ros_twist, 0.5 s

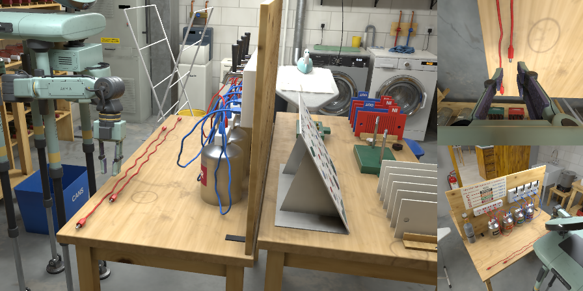R 484 -445 915, 1 -15 -99, 100 6 0, 27. Base. Camera 1012 -1553 1458, -16 92 -36, 98 18 3

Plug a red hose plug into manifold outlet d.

twist: {linear: {x: 0.001, y: 0.004, z: -0.015}, angular: {x: 0.00, y: 0.00, z: -0.01}}
gripper: {position: 0.024}
cmd_vel: {linear: {x: 0.000, y: 0.000}, angular: {z: 0.000}}
